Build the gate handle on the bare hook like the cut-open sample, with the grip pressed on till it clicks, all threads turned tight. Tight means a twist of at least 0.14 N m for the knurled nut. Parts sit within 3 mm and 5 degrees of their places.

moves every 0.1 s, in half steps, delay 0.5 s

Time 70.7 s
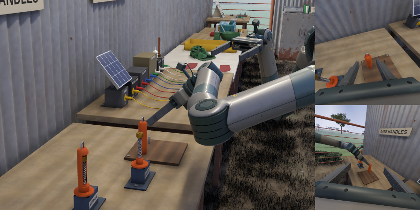C517 R570571666430521431430501571128e645636707 L498619602431568526535501594066e537585501

L488520503
L474542508e504514508
L464560510e505520509
L463564512
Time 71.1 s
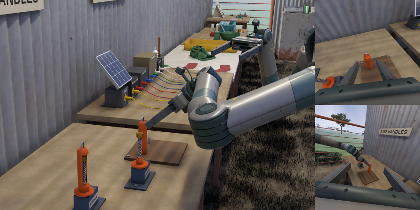C517 R570571666430521431430501571128e645636707 L497622603430567526534500594066e537587502

L466558512
L475544509
L482532507
L490518503
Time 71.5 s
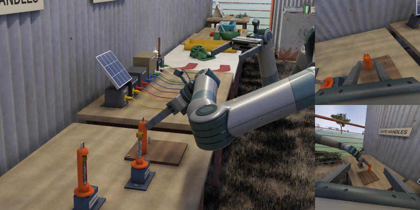C517 R570571666430521431430501571128e645636707 L495625604430567526534500594050e538588502

hold
hold
hold
L502498497500500500460
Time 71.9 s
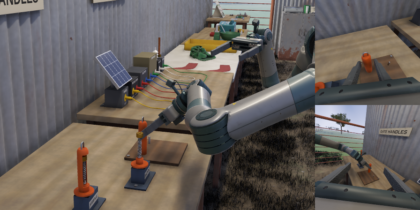C517 R570571666430521431430501571128e645636707 L489635606430567526534500594050e539592504

L502498497500500500460
L502498497500500500460
L501498498500500500490
L501496498500500500490
